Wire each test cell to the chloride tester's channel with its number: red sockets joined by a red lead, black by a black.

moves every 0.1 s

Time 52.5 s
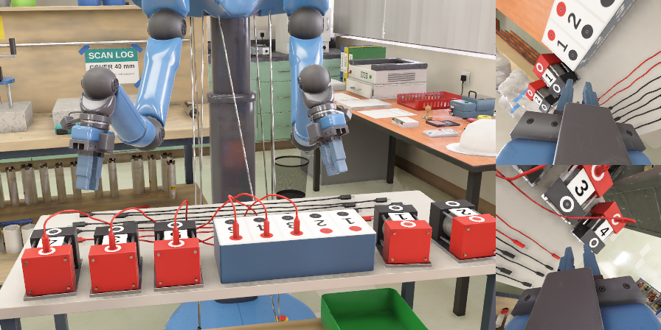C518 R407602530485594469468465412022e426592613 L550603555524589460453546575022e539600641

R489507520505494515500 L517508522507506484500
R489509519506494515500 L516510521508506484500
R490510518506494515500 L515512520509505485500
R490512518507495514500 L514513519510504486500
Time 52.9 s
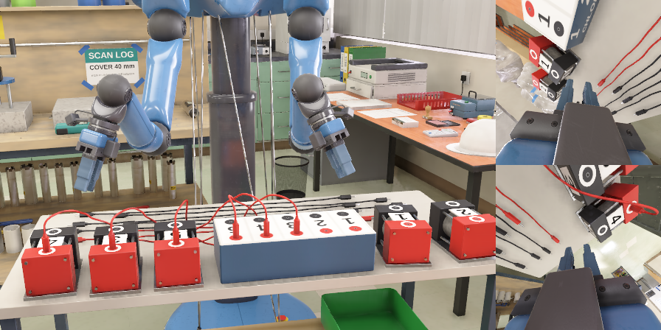C518 R402605538466590474485468407022e429597620 L557607565541585468471546584022e538604648

R491514518509495514500 L514514518511504486500
R492516517510495514500 L513517517512504486500
R492518515510496513500 L512519516512504487500
R493520514510496513500 L511521515513503488500
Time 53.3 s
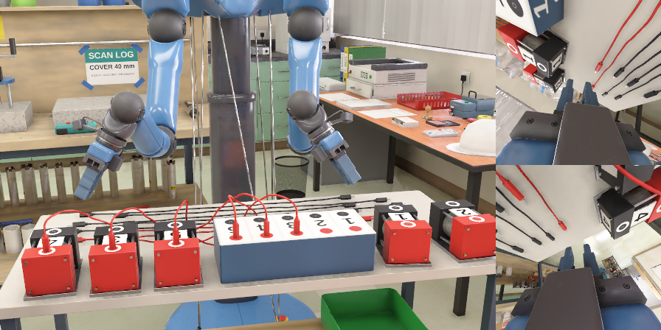C518 R398613546450585484497480402022e432601625 L563615572557579479486535592022e538607654

R493523513509496513500 L510523513514502489500
R493526510508495514500 L508524511515501489500
R495528508507494514500 L506524509515499490500
R496527505505494513500 L505523507514498492500
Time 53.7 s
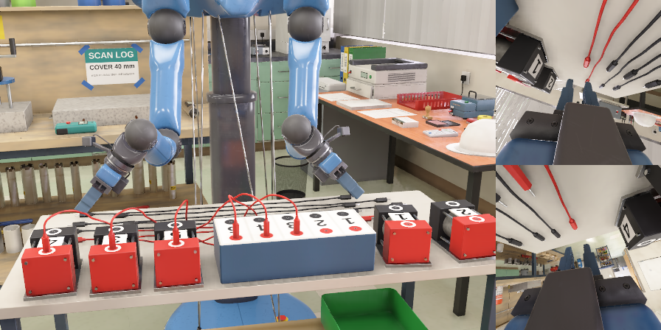C518 R396624551434574490507494400022e435605633 L567625577570571495491516598022e537608656

R497525502503494512500 L504520505512498494500
R498521501503495509500 L502517503510498495500
R499516501502497505500 L501514502507498496500
R500510500500499503500 L500509501504499498500
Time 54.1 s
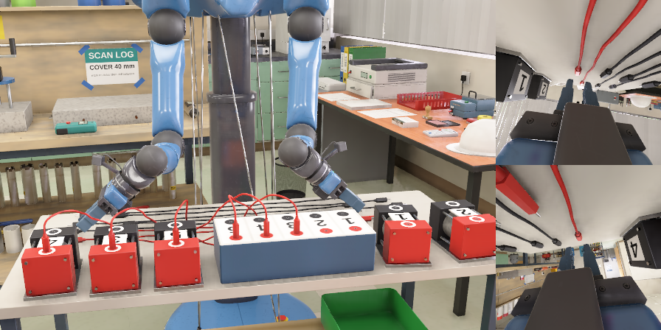C518 R395633551425565489515500401022e436607637 L568633579576565508489501599022e536606652

R500504500 L500504501
R500501500500500500500 L500501501
hold
hold
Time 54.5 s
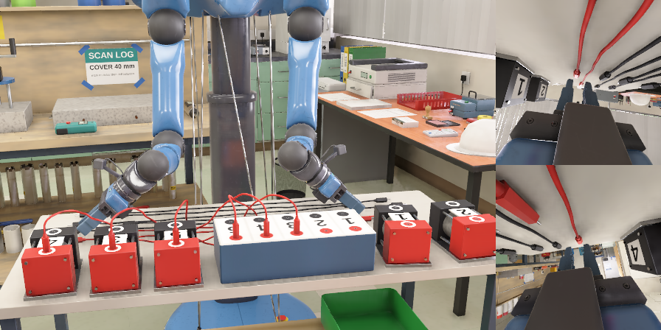C518 R395635551424564488515500401022e437607637 L568634579576564509489500599022e536606652

R495503498 L505504498500498500500
R491508496 L510508497500496500500
R492510496 L509511498500497500500
R495510498500499500500 L506512499
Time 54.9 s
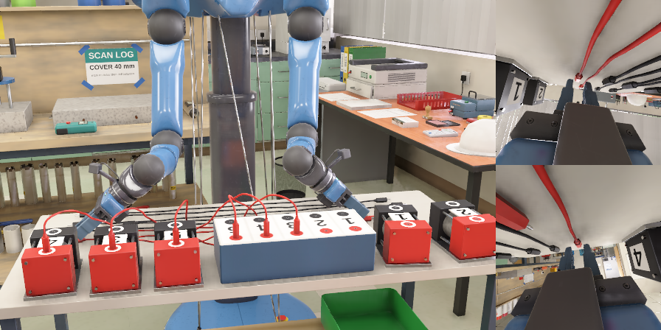C518 R392638550424564488515500401022e436606636 L571638578576564512485500599022e537605650

R497508500 L503509500
R499505501 L501505501
L500502501499500500500
hold
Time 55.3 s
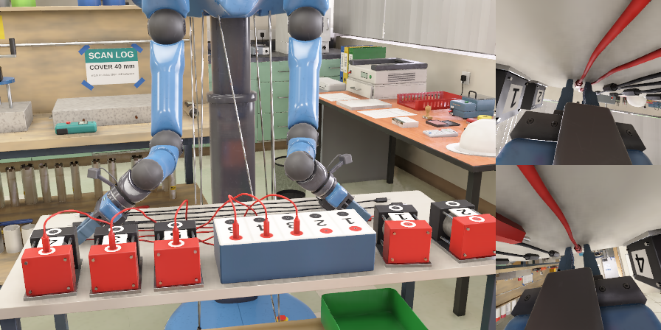C518 R391640550424564488516500401022e435607637 L572640578576564511485500599021e537605651

hold
R500500500500500500478 L500501500500500500479
hold
hold
hold
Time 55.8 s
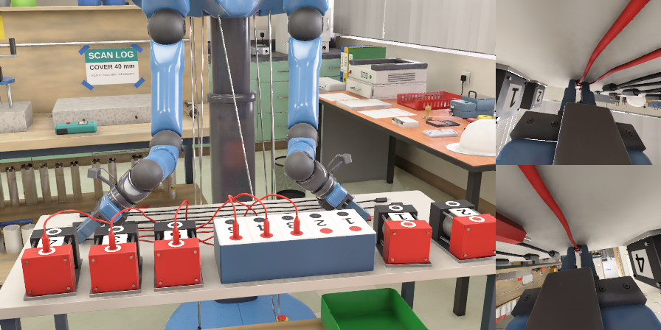C518 R391640550424564488516500401013e435607637 L572640578576564512485501599013e537605651

hold
hold
R501498499 L500500499
R502489501500501499500 L499492500499501501500
R506478502499502497500 L498481500496501502500
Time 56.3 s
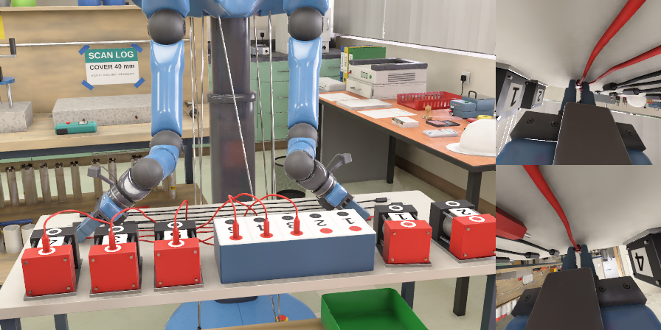C518 R391638550425565488515500401013e436607637 L572639578576564511485501599013e537606651

R514467502497503492500 L498474499492501504500
R523460502494505487500 L498472498488502506500
R532461501491505486500 L499471497487501508500
R539465498490503486500 L499470494487500508500
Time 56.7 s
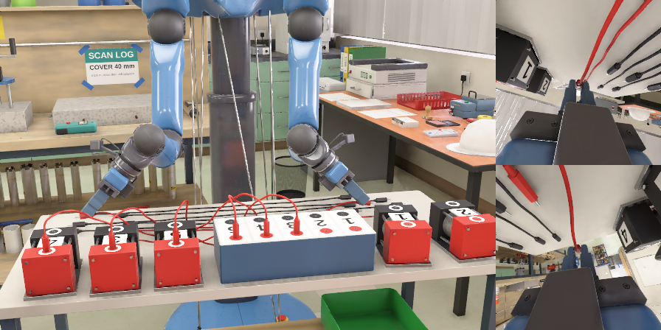C518 R401622551435575486509488401013e437605634 L571627577569572498486516598013e538607654

R542469494488501487500 L500471491486500508500
R543474492487500488500 L501472490486499509500
R545477492487500488500 L502474489487498510500
R547479492487501487500 L502475487488497510500
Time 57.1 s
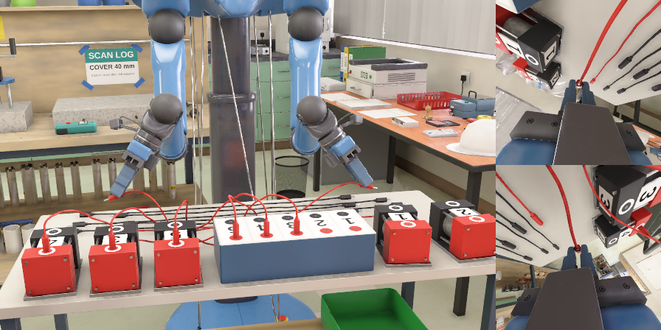C518 R420610547450582471504468405013e441604632 L571614573559579483481533592013e540606652

R549481492488501485500 L503477486489497510500
R550483491490501484500 L503479485489496510500
R552485491492502484500 L504481483489496511500
R552487491494503483500 L504483483490496512500
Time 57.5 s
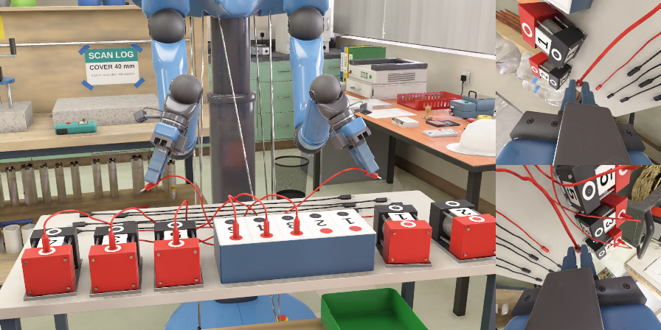C518 R443602543468585458492453412013e446602629 L572605566546584472470544585013e543603646

R553489491495503483500 L505485483491495512500
R554489491496503483500 L505486482491495512500
R554490491498504483500 L505488481491495513500
R554492491500504483500 L505489480492495514500
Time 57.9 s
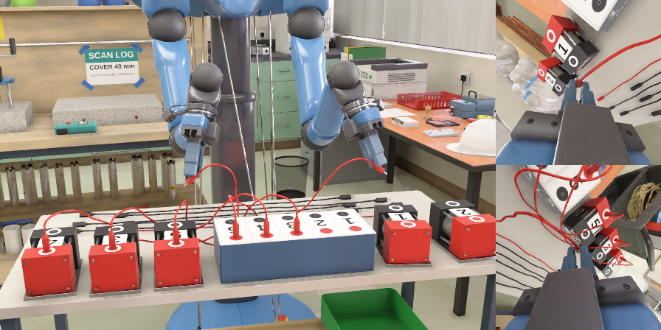C518 R467598539488588454475453416013e453597623 L574599558532588464455548575013e548599639

R554493491501504484500 L505491480494495514500
R554494491503504485500 L506493479495494514500
R553496491505504487500 L506494479496494514500
R553498491506505489500 L506496479498495515500
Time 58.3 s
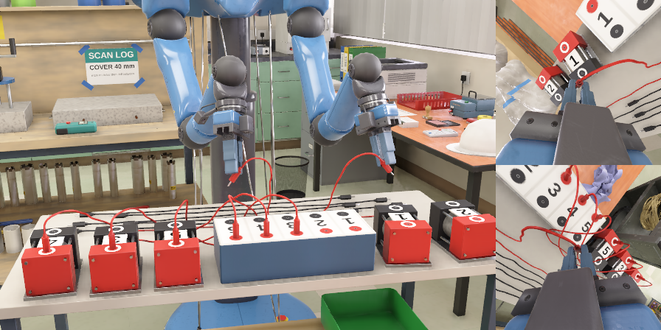C518 R491595534505591458460463416013e461590617 L576596548516590459438541567013e554593632

R553499491507505490500 L506498479499495515500
R552500491508505491500 L506500480501495515500
R552502490507505492500 L505502480501495515500
R552503489505505491500 L505504480501495515500
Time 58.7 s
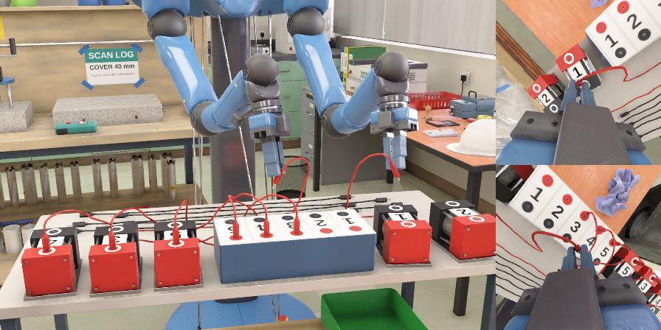C518 R514596530515593468449479417013e471579610 L579596539498592461425524562013e561586626

R552505488502506489500 L505506480499494515500
R551507486499507487500 L505508480496494514500
R549510485496507486500 L505510481493494513500
R544512485494507485500 L504511482491493512500
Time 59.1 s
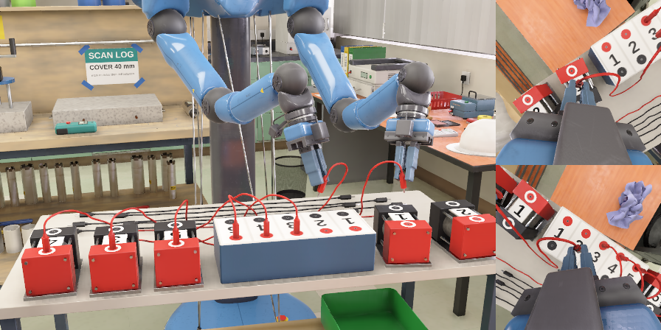C518 R537599523528590466438490422013e478570607 L581600530481588456417509554013e567581623

R535513487494507485500 L503512484492494511500
R526514488495507486500 L502513487493495510500
R517514490496505489500 L501513490493495508500
R510513492497504491500 L501512493495496505500
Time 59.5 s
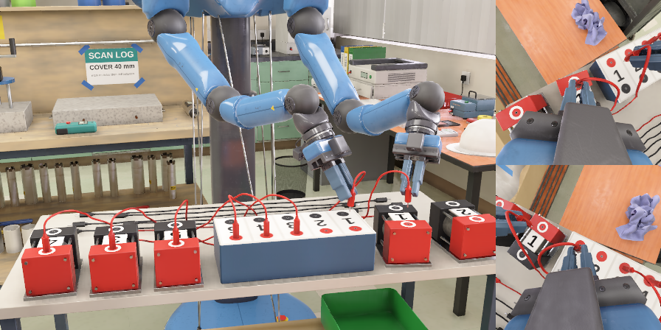C518 R550605518541580456429498429013e480570609 L582605523472579445411501546013e569583626

R505512494498502495500 L501510495497498503500
R502510496499501498500 L500508497
R500507498 L500506499
R500505499 L500504500
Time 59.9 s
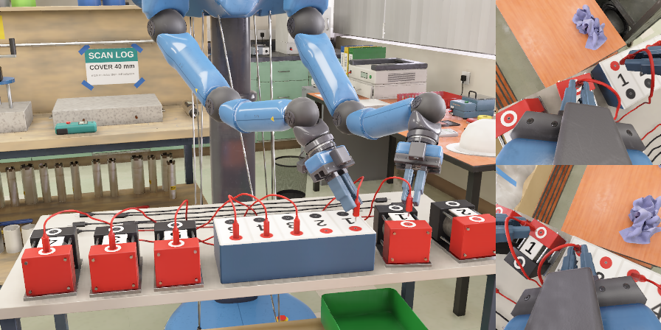C518 R552609516544577454427501431013e480570609 L582609522471577443411500545013e569584627

L500502500
R500501500 L499501500
hold
hold
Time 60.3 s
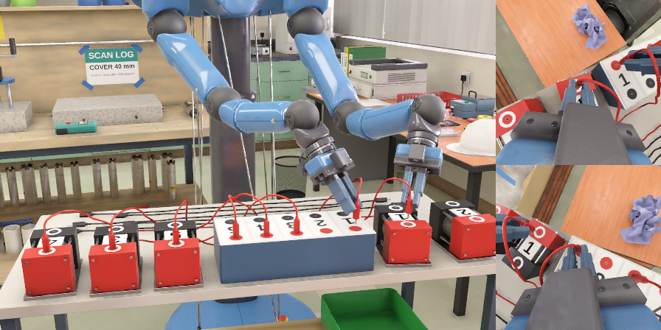C518 R552610516544577454427500431013e480570609 L582610522471577443411500545013e569584627

hold
hold
hold
R499499501
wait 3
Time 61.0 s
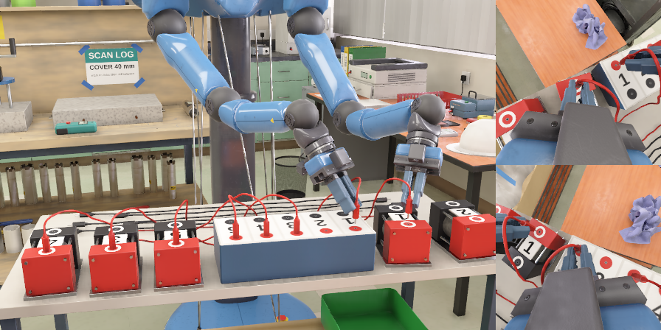C518 R552610516544577454427500431013e480570609 L582610522471577443411500545013e569584627

R500502500499500499500 L500504500
R499504499 L501507499
R499506499 L501507499
R500506500 L500506500
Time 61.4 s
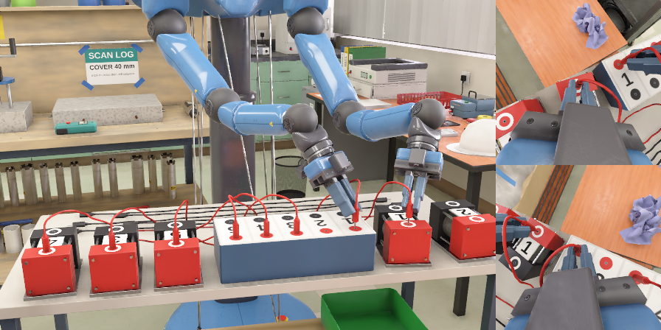C518 R551612516545576453427500431013e479571609 L583613521471577443411500545013e569584627

R500506500 L500507500
R500506501 L500506500
R499504501 L500504501
hold
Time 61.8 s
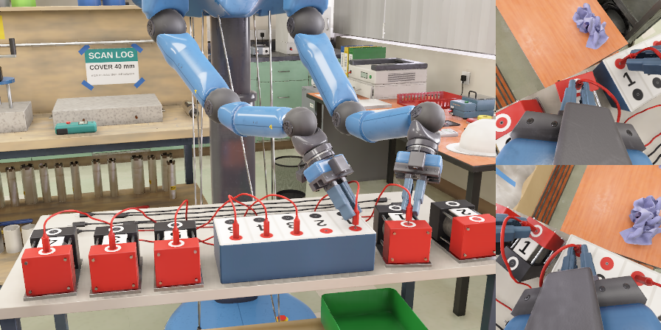C518 R551614516545575452427500431013e479571609 L582614521471576442411500545013e568585627

hold
hold
R500508500501500501500 L500509500
R500514500502500502500 L500515500502500499500
R500516500 L500517500
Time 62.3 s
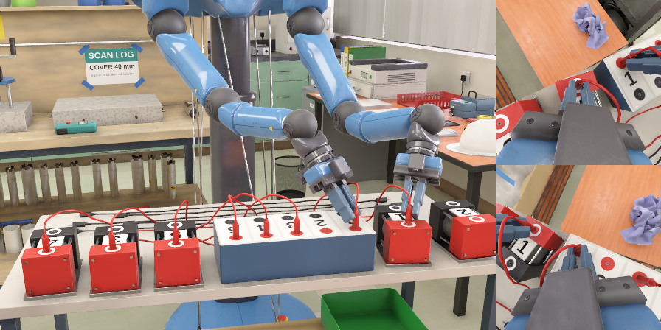C518 R551615516545576453427500431013e480570609 L582616521471576442411501545013e568585627

R500519500503500502500 L500521499504500499500
R501519499 L500522499
R500520499504500503500 L500520499
R500520500
